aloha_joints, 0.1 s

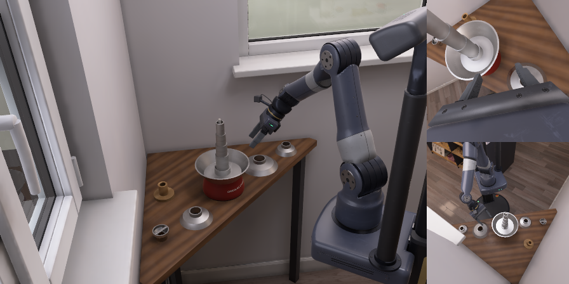R joints 34 29 99 51 49 -93, 505 -146 166, 52 35 -78, 45 -89 -10, 76. Torso joints 542. Camera -154 1199 1102, 45 -72 -53, -87 -49 -6
[0.599, 0.508, 1.722, 0.888, 0.851, -1.619, 0.69, 0.542]

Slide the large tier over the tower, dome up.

[0.689, 0.657, 1.691, 1.026, 0.865, -1.927, 0.69, 0.542]
